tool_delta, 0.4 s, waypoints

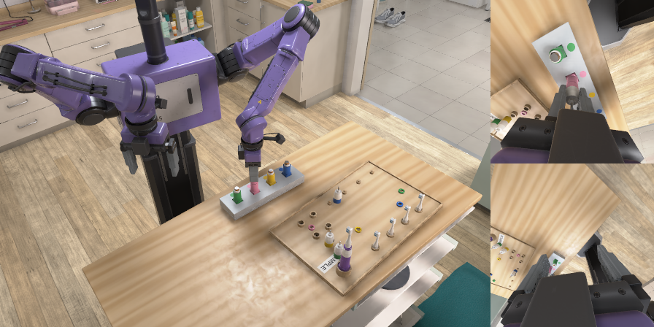R -254 638 734, 0 100 0, -99 0 13, 94. L -16 895 978, 0 100 0, 1 0 100, 25. Base. Camera 1004, -3 65 76, 100 5 0

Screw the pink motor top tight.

R500500500 L500500500500500607475 B500500500
